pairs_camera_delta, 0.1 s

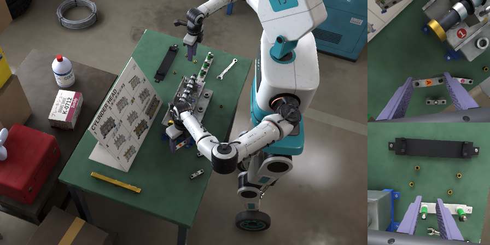R 40 -333 2148, -4 56 83, 43 -74 52, 32. L -15 99 1863, -5 55 83, 78 -50 38, 67. Base. Camera 2517, 4 -56 -83

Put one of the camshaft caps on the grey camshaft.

R: position x=+0 y=+0 z=+0 | L: position x=-1 y=-40 z=-14 rotation rx=+0.9 ry=-9.9 rz=-15.6 grip=-10 | base forward=+0 left=+0 turn_left=+0.0
